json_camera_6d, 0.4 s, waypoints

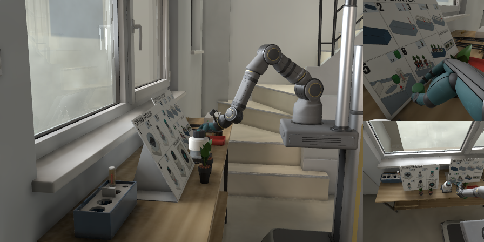R 66 71 1867, -75 66 -3, -19 -18 97, 10, tips 12 22 104, 13 53 105, 6 37 57. Base. Camera 487, 0 -98 -18
{"arm": {"position": [0.066, 0.071, 1.867], "rotation": [-0.631, -0.732, -0.259, -0.189, -0.179, 0.966], "gripper": 0.010, "thumb": [0.012, 0.022, 0.104], "index": [0.013, 0.053, 0.105], "middle": [0.006, 0.037, 0.057]}, "base": [0.000, 0.000, 0.000]}

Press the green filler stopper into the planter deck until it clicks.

{"arm": {"position": [0.128, -0.040, 1.881], "rotation": [-0.640, -0.763, -0.094, 0.063, -0.174, 0.983], "gripper": 0.000, "thumb": [0.015, 0.033, 0.101], "index": [0.015, 0.043, 0.102], "middle": [0.006, 0.037, 0.054]}, "base": [0.000, 0.000, 0.000]}
